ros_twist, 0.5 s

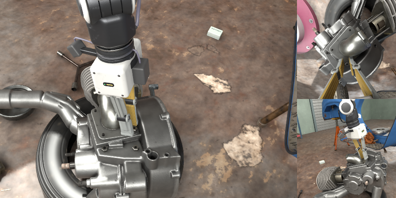R 364 -306 336, -16 -18 -97, 94 -32 -10, 18. Camera 24 -275 871, 60 -11 -79, -4 -99 10

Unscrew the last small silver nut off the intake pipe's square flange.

twist: {linear: {x: -0.010, y: -0.002, z: 0.003}, angular: {x: 0.27, y: 0.11, z: 1.03}}
gripper: {position: 0.007}
